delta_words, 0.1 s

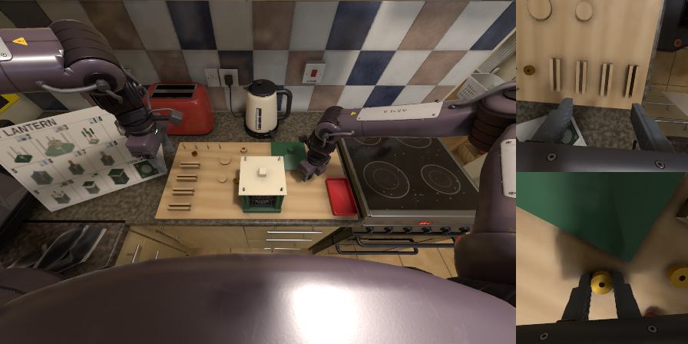R 202 603 360, 0 100 0, 84 0 54, 24. L -271 406 307, 0 100 0, 0 0 -100, 66. Base. Head 0 57. Camera 629, 0 84 54, 100 0 0

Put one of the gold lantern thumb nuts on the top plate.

R right 0 close 6 L right 0 B500500500 E501500
